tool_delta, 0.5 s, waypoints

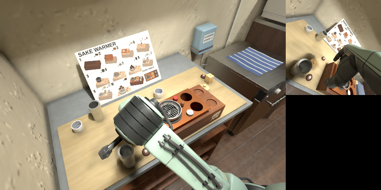R -41 454 293, 23 97 13, -43 -2 90, 51, tips 20 8 149, 20 104 150, 8 53 88, -13 48 79. Base. Camera 651, -5 72 69, 100 7 0

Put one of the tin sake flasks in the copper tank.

R601472502497483482505t500497500i500503500m500500501r500500500
